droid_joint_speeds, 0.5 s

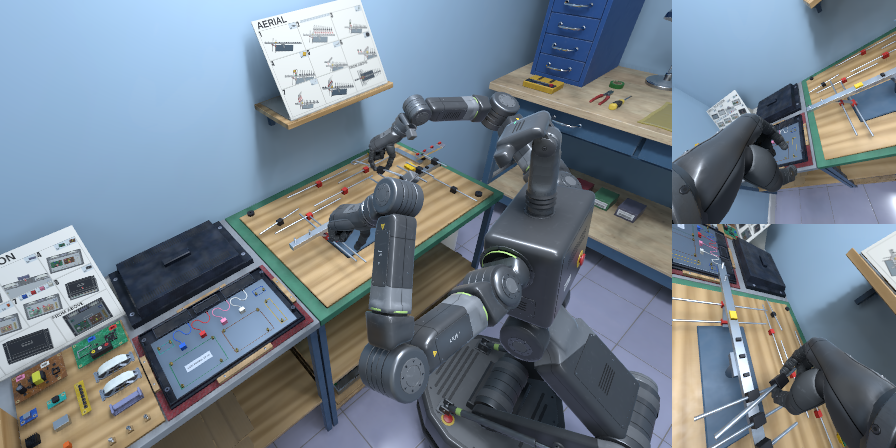R joints 125 32 -91 91 94 -67 29, 565 -59 1023, 0 0 -100, 83 56 0, 12, tips 15 28 124, 15 65 125, 7 45 63, -10 42 56, -22 41 51. L joints 143 80 -74 121 95 -106 45, 360 360 1122, 10 0 -99, -99 -10 -10, 15, tips 15 -26 124, 16 -68 125, 6 -44 74, -10 -40 66, -22 -40 60. Torso joints 169. Base. Camera -60 848 1739, 52 -55 -66, -76 -64 -6

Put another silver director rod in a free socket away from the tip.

[0.01, -0.30, -0.17, 0.06, -0.30, 0.01, 0.72, 1.00, 0.000, 0.000, 0.000, 0.000, 0.000, 0.000, 0.000, 0.000, 0.000, 0.000, 0.000, 0.000, 0.000, 0.000, 0.000, 0.00, 0.00, 0.00, 0.01, 0.00, 0.00, 0.00, 0.85, 0.000, 0.000, 0.000, 0.000, 0.000, 0.000, 0.000, 0.000, 0.000, 0.000, 0.000, 0.000, 0.000, 0.000, 0.000, 0.002, 0.000, 0.000, 0.000]
